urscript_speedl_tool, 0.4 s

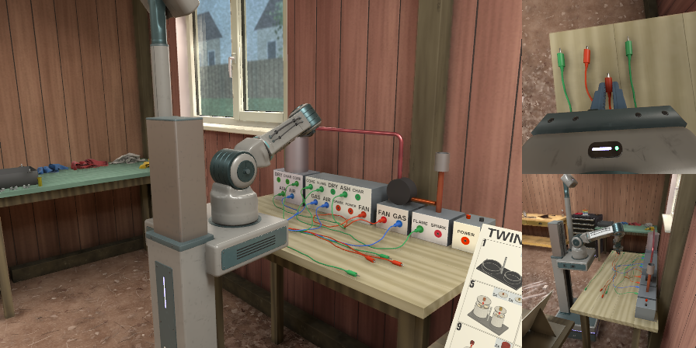R -144 489 1738, -31 87 39, 79 1 61, 12. Base. Camera 522, 0 19 98, 100 2 0

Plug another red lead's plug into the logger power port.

speedl(in_tool([-0.033, 0.062, -0.197, -0.26, 0.01, 0.45]), a=5)
rq_move(237)
set_base([0.000, 0.000, 0.000])
